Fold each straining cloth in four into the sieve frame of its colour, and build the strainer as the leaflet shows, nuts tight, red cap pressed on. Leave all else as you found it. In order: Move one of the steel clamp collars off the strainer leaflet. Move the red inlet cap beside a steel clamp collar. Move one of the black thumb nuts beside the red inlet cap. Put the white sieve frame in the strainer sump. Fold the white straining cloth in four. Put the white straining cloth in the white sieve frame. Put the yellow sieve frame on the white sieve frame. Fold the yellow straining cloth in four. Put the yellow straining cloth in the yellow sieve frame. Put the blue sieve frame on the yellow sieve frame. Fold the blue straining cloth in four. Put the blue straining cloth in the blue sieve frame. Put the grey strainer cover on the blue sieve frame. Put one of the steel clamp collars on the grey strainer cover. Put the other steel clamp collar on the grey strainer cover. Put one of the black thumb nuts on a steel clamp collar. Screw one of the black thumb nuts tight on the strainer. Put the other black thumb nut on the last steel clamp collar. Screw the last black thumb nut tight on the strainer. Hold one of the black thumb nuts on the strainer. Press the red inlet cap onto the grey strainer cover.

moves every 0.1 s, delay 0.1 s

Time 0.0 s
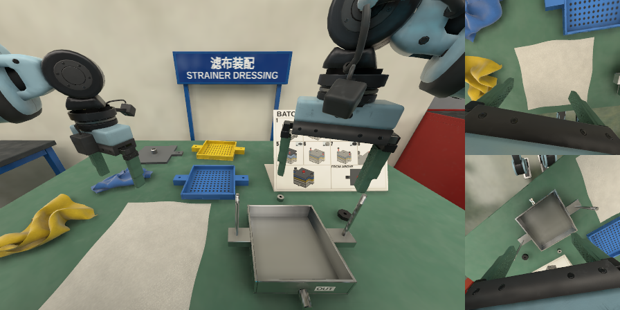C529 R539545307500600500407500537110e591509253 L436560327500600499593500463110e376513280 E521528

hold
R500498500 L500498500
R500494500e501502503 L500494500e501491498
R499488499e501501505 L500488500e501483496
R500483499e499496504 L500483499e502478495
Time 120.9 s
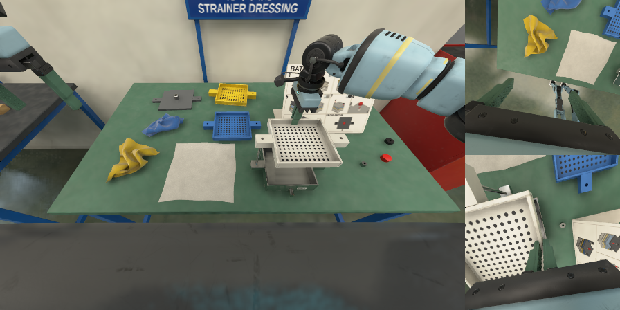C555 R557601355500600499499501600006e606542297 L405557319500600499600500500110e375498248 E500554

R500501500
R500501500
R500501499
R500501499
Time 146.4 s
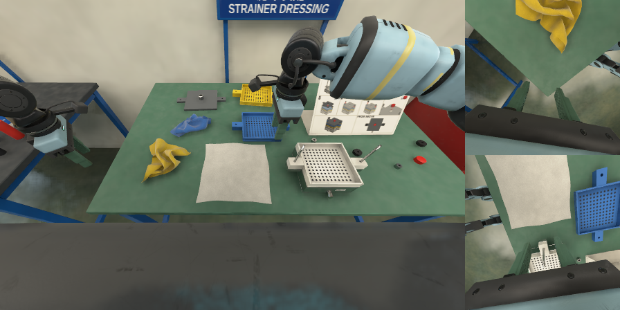C555 R536593336500600500499500600045e603537298 L389605319500600500555500416050e359549248 E500554

L505501503501502500500
L511502506501503500500
L518503510500505500500
L524504514500507500500
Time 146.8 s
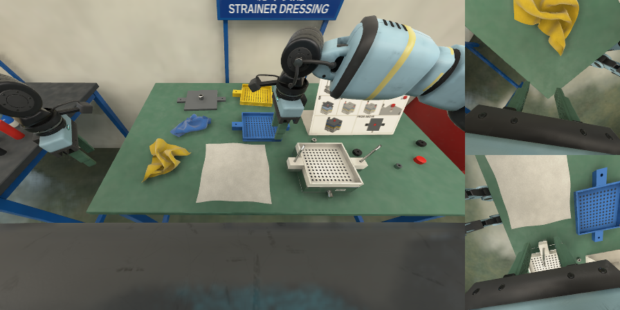C555 R536592336500600500499500600045e603537298 L392606321500600500551500414050e359550250 E500554

L529505518500508500500
L533506519500509500500
L535506520500510500500e515503531
L533505520500510500500
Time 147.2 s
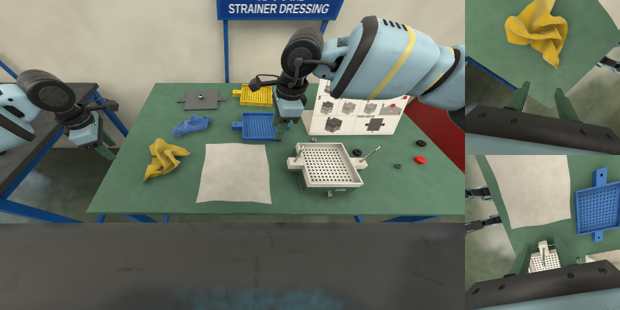C555 R536592336500600500499500600045e603537298 L405608328500600500540500408050e364552261 E500554

L529504517501509500500
L524503514501507500500
L517503509500505500500
L510502506500503500500
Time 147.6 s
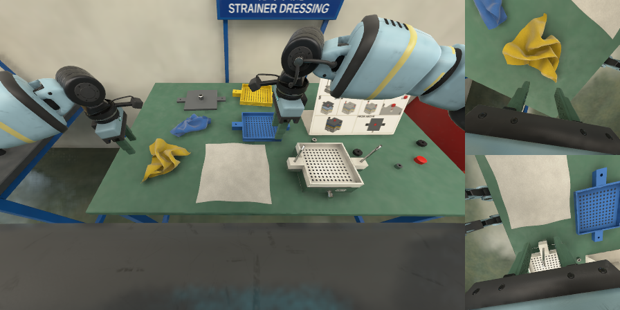C555 R536592336500600500499500600045e603537298 L418609335500600500528500404050e371553273 E500554

L505501503
hold
hold
hold
R500504500 L505502499500501500495
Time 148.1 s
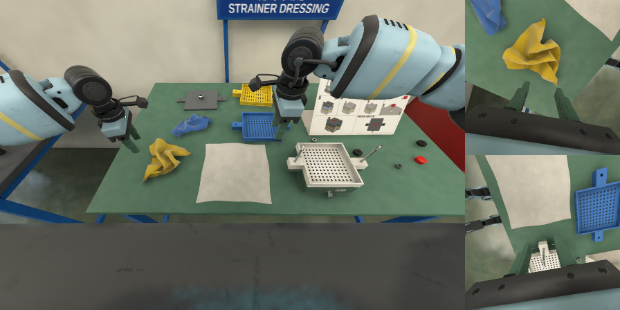C555 R536592336500600500499500600045e603537298 L419610336500600501527500404050e372554275 E500554

R500508499 L511504499500502500500
R500514499 L519506499500503500500
R500518499 L525507499500504500500
R500523498500501500500 L531509498500505500500
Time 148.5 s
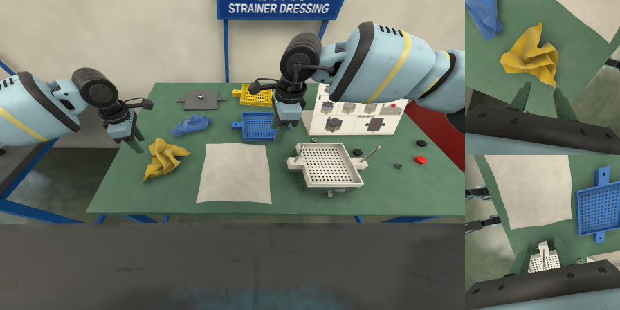C555 R536597335500600500499500600045e604540298 L425612336500600501523500403045e375555278 E500554

R501525497 L534509498500505500500e515502516
R500525497 L536510498500505500500
R500525498 L536510498500505500500
R500527498500501500500 L536511498500506500500
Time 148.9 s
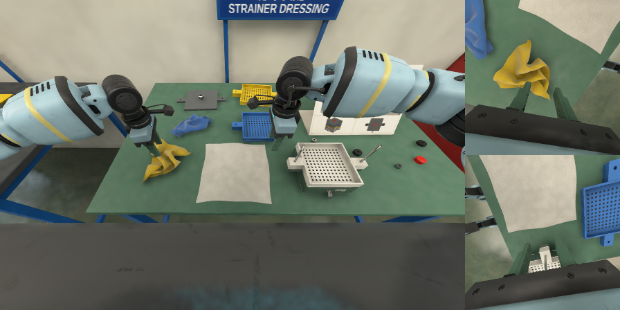C555 R536608334500600500500500600045e604546299 L440616335500600500516500401045e383558285 E500554

R500526498 L536510499500506500500
R500526497 L536510498500505500500
R500525498 L536510497500505500500
R500525499e498509500 L535511498500505500500
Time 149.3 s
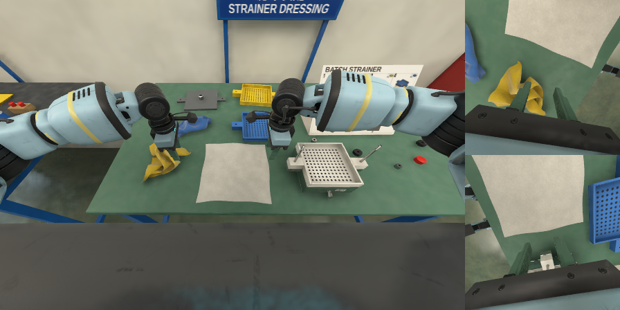C555 R536619333500600500501500600045e603551299 L456620334500600500507500400045e393561293 E500554

R500526499 L533513498500505500500
R500526499500501500500 L529517498500505499500
R500527499 L524522499
R500526500 L518527500500502500500e517511506
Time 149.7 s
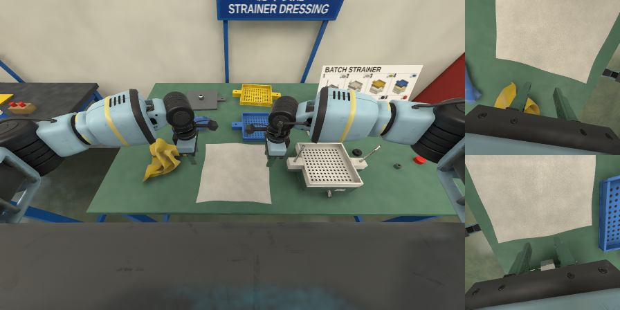C555 R536631333500600500501500600045e602557299 L469627333500600500500500400045e402566297 E500554

R500525500 L513531500
R500521500 L510529500
R500517500 L508524500
R500512500 L505517500
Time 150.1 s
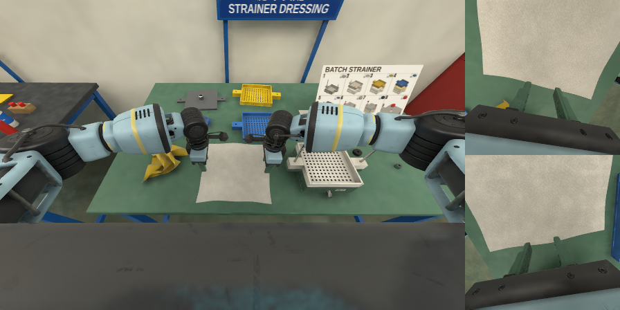C555 R536641333500600500502500600045e600562299 L475640333500600500499500400045e408571298 E500554

R500509499 L503511500
R500504500 L501505499
hold
hold
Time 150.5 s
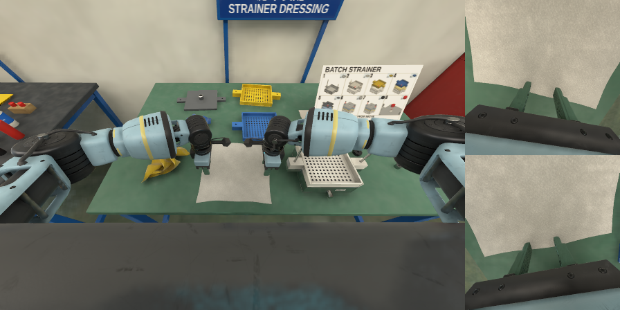C555 R536644333500600500502500600045e600563299 L476644333500600500499500400045e409573298 E500554

hold
R500501500 L500502501
R500503500 L500503501
R500505500 L500505500
R500505500 L500506500
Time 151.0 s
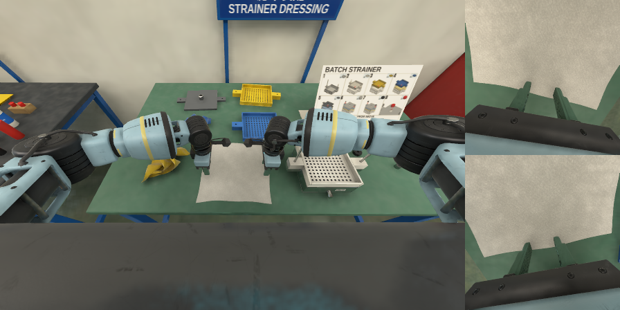C555 R536644333500600500502500600045e600563299 L476644333500600500499500400045e409573298 E500554

R500505500 L500506500
L500504500
R500502500 L500502500
hold
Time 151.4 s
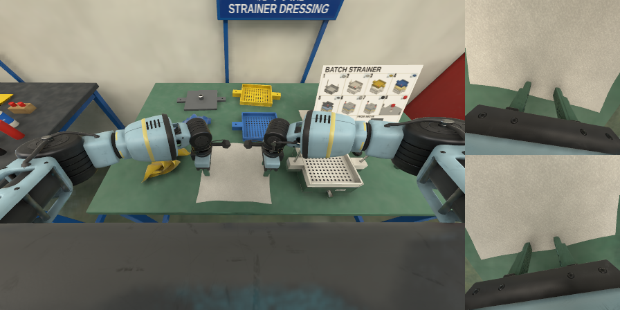C555 R536646333500600500502500600045e600564299 L476647333500600500499500400045e410575298 E500554

hold
hold
L500501500
R499501500 L500502500
R500503500 L500503500
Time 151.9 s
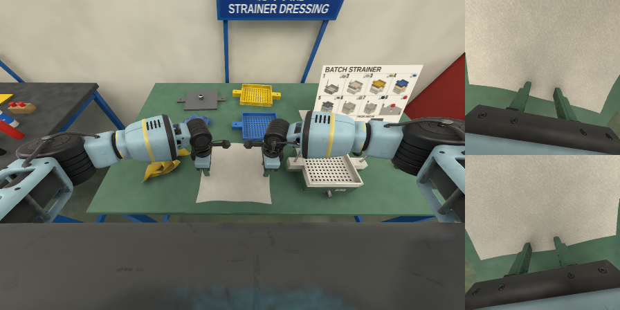C555 R536647333500600500502500600045e599565299 L476647333500600500499500400045e410575298 E500554

R500504500 L500503500
R500503500 L500504500
R500503500 L500504500500500500497
R500504500 L500504500500500499509
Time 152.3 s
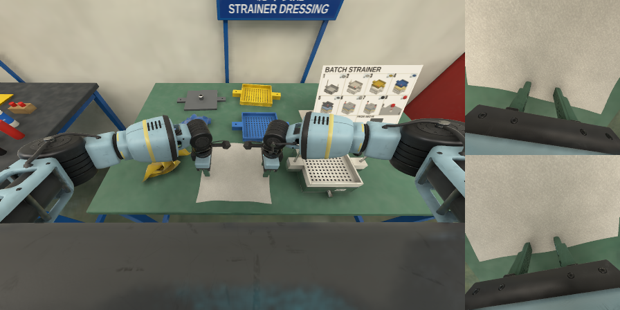C555 R536648333500600500502500600044e599565299 L476648334500600500499500400044e410575298 E500554

hold
hold
L500503500
R500503500
hold
hold
R500502500
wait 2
R500502500500500501493 L499502500500500500493
